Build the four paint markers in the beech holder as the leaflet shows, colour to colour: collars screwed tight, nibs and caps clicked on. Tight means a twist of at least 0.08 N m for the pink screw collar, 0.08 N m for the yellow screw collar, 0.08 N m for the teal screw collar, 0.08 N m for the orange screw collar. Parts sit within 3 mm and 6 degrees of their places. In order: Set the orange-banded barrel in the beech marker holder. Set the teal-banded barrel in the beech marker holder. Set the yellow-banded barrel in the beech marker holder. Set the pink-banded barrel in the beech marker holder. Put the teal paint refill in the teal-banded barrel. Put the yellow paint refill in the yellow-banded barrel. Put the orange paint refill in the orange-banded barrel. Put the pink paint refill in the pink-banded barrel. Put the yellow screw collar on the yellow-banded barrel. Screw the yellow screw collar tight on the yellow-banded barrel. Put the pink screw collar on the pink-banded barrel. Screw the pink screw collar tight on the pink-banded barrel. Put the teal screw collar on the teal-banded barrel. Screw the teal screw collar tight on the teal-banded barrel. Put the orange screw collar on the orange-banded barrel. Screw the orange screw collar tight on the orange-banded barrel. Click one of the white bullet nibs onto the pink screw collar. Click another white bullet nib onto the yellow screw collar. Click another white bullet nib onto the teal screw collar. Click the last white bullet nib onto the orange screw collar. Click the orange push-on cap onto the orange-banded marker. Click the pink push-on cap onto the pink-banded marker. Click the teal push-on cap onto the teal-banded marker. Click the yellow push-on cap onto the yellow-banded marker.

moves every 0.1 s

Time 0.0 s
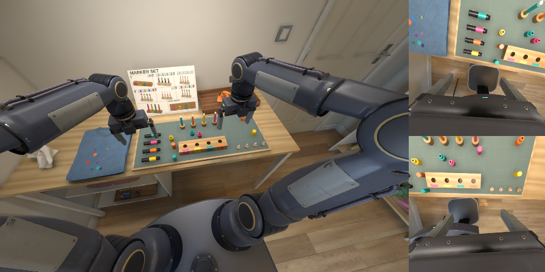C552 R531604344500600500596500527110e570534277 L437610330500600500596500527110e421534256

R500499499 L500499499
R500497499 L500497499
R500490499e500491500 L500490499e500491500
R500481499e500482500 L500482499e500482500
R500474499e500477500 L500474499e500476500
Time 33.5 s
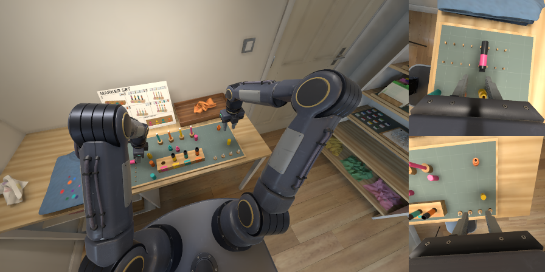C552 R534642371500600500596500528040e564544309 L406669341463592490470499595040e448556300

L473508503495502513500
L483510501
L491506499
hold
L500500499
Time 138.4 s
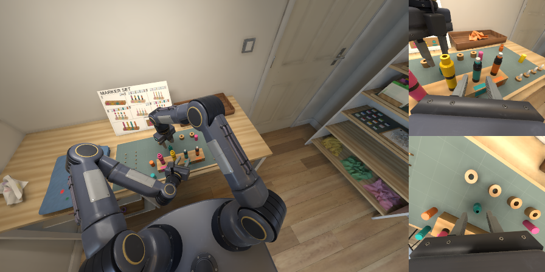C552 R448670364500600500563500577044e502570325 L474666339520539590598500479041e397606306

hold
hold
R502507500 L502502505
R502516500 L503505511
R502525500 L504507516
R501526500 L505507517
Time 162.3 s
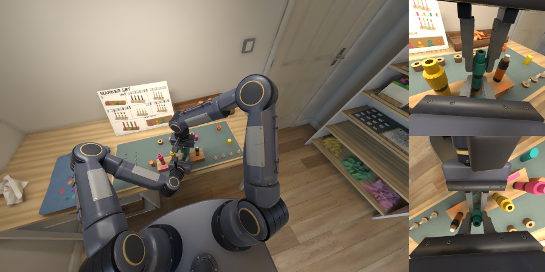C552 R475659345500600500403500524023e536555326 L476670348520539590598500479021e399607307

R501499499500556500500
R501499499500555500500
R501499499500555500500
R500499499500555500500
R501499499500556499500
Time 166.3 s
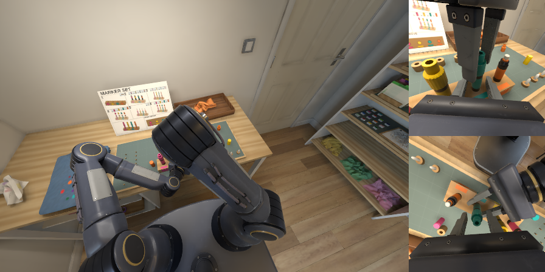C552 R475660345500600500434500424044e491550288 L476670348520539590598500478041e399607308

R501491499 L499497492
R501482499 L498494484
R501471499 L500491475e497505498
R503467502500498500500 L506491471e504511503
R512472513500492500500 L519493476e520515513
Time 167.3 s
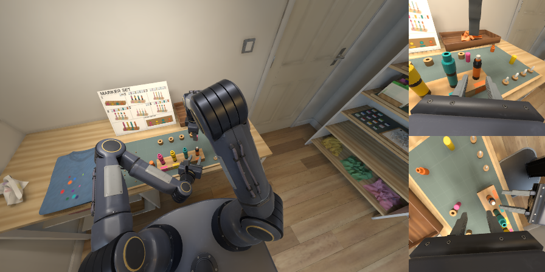C552 R491647364500600500499500400044e507544299 L489666342519539590598501479041e411612315

R532509537500444500500 L501499508
R532511537500445500500
R531512535500446500500
R531513535501445500500
R531515535501444500500
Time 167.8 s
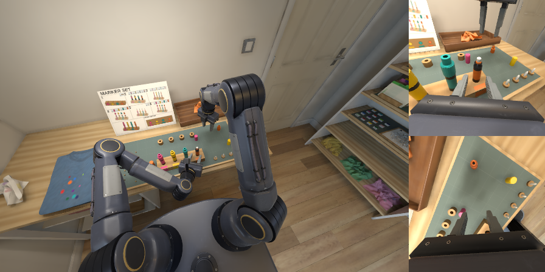C552 R506652382500600500577499436044e523550318 L489666344520539590598500479041e411611315

R530516535500446500500
R530518535500447500500
R532521536500449500500
R530524534501462500500
R525524528501478500500
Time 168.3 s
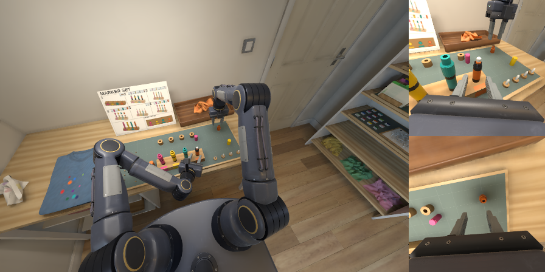C552 R523664402500600500597500523044e536564334 L489666344520539590598500478041e411611314

R516520519501490500500
R508514509
R502507502
R500502500500500500500
hold
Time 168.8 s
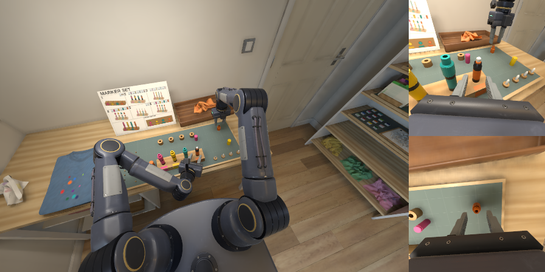C552 R527670406500600500596500528044e538572338 L489666344520539590598500478041e411611314

hold
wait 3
R499498499
L499500499
hold
R499499498
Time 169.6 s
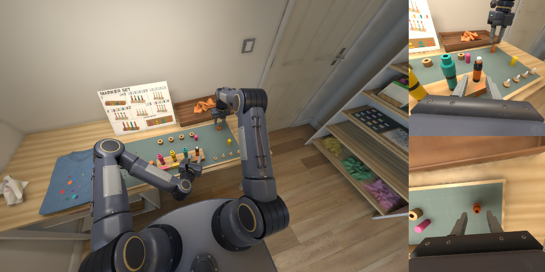C552 R526670406500600500596500528044e538572338 L489667344520539590598500478041e411611314

hold
hold
R500507500 L502501505e498504499
R500517500e496511505 L503504511e500504500
R500525500e495515508 L503507516e501502501
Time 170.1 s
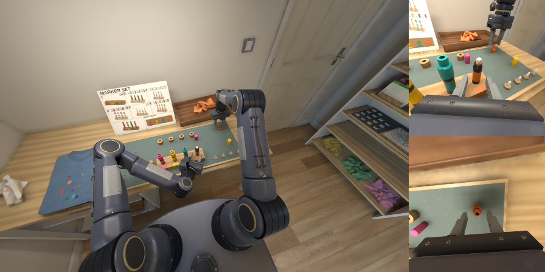C552 R526674406500600500596500528044e537574339 L490667347520539590598500479041e410612314

R500526499 L503507517e501502501
R501523499 L503506513
R500514499501500500475 L502503509500500500476
R500506499 L501501504
L501500501
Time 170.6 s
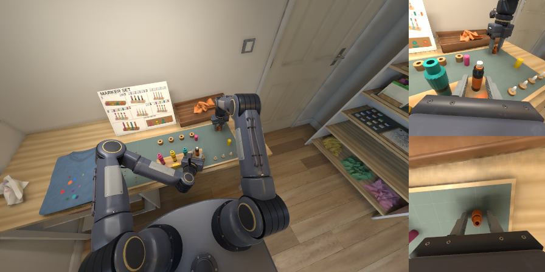C552 R526683406500600500596500528044e536579342 L491670352520539590598500479041e411613315

R500500499
hold
hold
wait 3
R499491498500499500500
R498482496500497500500
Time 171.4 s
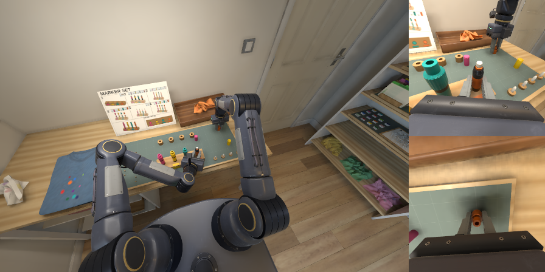C552 R526683406500600500596500528023e536578342 L491670353520539590598500479021e411613315

R492473487501487501500
R487471477501474501500
R484473473502460500500
R484478473502451500500
R486482475503448499500
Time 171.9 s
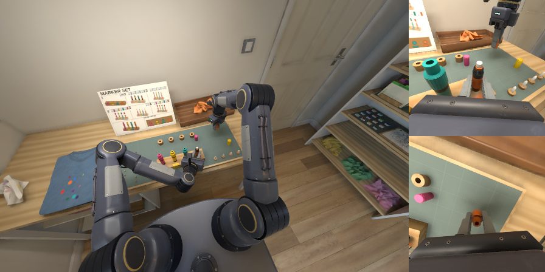C552 R520670396498600503568499573023e540564334 L491670353520539590598500479021e411613315

R486484476503447499500
R485485476504447499500
R486486476504447499500
R486486475504446498500
R485486476504448498500
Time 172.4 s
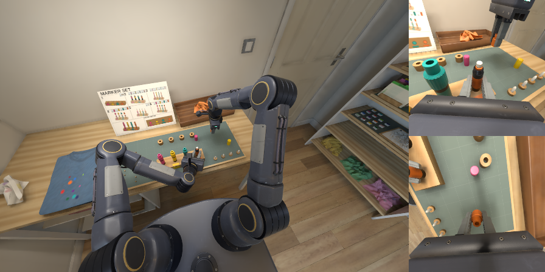C552 R513662384496600507478492597023e548555326 L491670353520539590598500479021e411613315

R484487475505447498500
R485487475505446497500
R485487475506447496500
R485488475506448496500
R485489474506448496500
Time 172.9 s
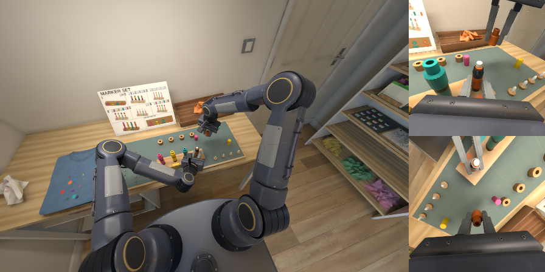C552 R504656371493599512408489538023e554550321 L491670353520539590598500479021e411613315

R484489474506447496500
R483488472507447495500
R482489470507449495500
R480490467506459496500
R480492466504472497500
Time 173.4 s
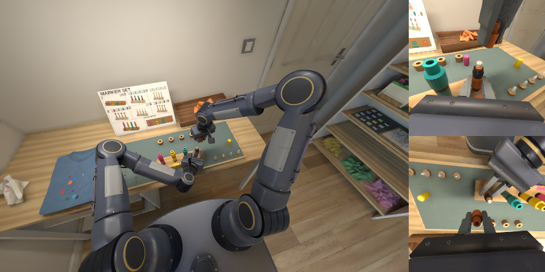C552 R495650357489598515413498450023e557547316 L491670353520539590598500479021e411613315

R485497473502486499500
R491502483
R496503492
hold
R500499499500500500500
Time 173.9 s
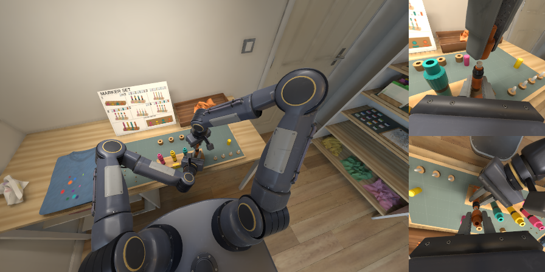C552 R491650349488598515420500440023e555546315 L491670353520539590598500479021e411613315

R500499499
hold
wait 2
R501508500
R501515500
R501516499
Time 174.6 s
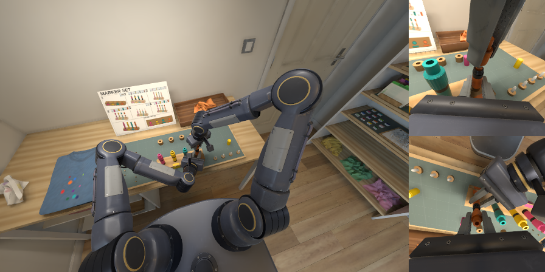C552 R491654349488598515420499440023e555547316 L491670353520539590598500479021e411613315

R501511498
R501507498
R500504499
R498501501
R498500503
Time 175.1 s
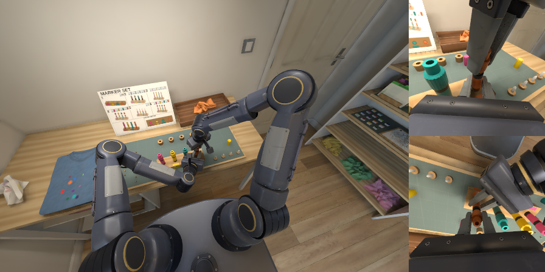C552 R491657349488598515420500440023e553548318 L491670353520539590598500479021e411613315

R498500502499500498500
R499501501497500497500
R499502500494500495500
R500502500491500494500
R500502500491500494500
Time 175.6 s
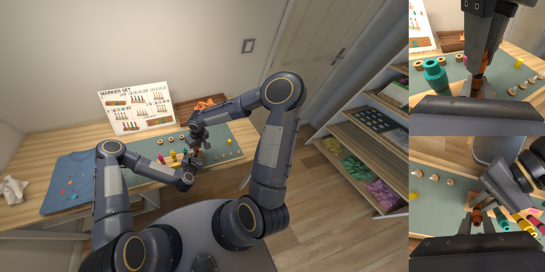C552 R491658350496600504420500440024e551552323 L491670353520539590598500479021e411613315

R500501499493500495500
R500500499497500497500
hold
hold
R500500499500523500500
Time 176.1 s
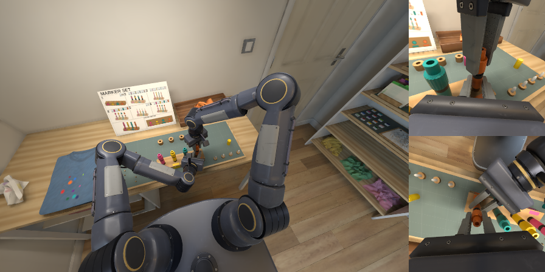C552 R491658350500600500420500440023e549554325 L491670353520539590598499479021e411613315

R500500499500547500500
R500500499500557500500
R500500499500557500500
R500500499499558500500
R500500499500558500500
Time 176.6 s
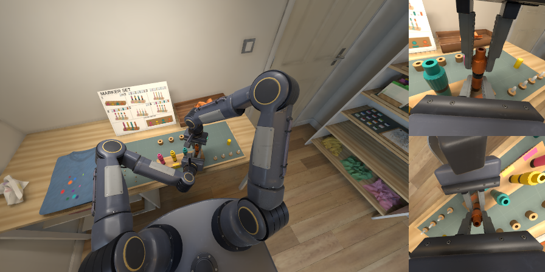C552 R491659350500600500404500529023e544550321 L491670353520539590598500479021e411613315

R500500499500558500500e483493489
R500500499500557500500
R500500499500558500500
R500500499500559500500
R500500499500558500500
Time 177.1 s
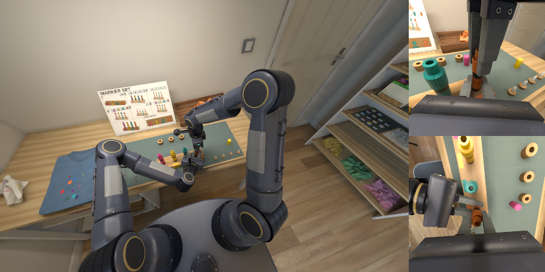C552 R491658350500600500487500599023e536545315 L491670353520539590598500479021e411613315

R500500499500558500500
R500500499500559500500
R500500499500557500500
R500500499500557500500
R500500499500558500500
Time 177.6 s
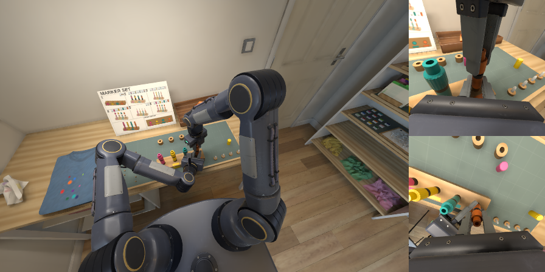C552 R491658350500600500579500561023e527543310 L491670353520539590598500479021e411613315

R500500499501558500500
R500500499501559500500
R500500499500558501500
R500500499500558501500e477500487
R500500499500558500500
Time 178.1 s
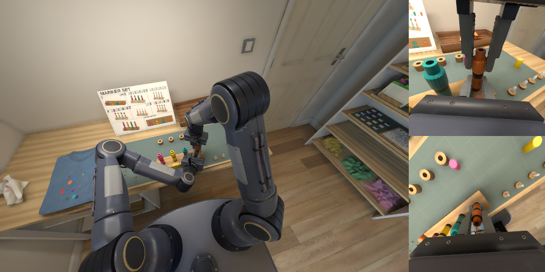C552 R491659350500600500592500462023e517542304 L491670353520539590598500479021e411613315

R499500499501557500500
R499500499501558500500
R500500499500557500500
R500500499500558500500
R500500499500558500500
